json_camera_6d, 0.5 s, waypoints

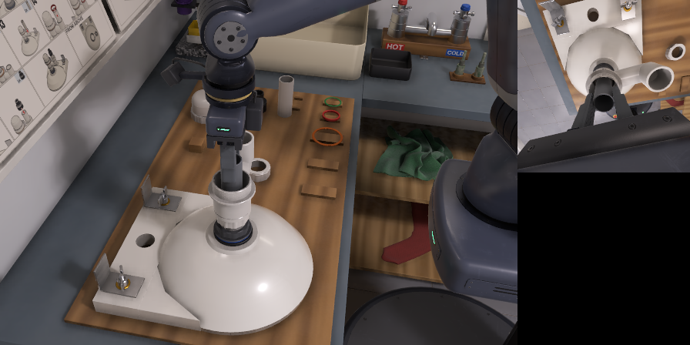R -42 -11 765, -2 76 65, 9 -65 76, 31. Base. Camera 1494, 2 -76 -65
{"arm": {"position": [-0.042, -0.011, 0.765], "rotation": [-0.996, -0.072, 0.060, 0.092, -0.647, 0.757], "gripper": 0.031}, "base": [0.000, 0.000, 0.000]}

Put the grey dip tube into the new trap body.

{"arm": {"position": [-0.041, -0.002, 0.773], "rotation": [-0.996, -0.073, 0.059, 0.092, -0.647, 0.757], "gripper": 0.028}, "base": [0.000, 0.000, 0.000]}
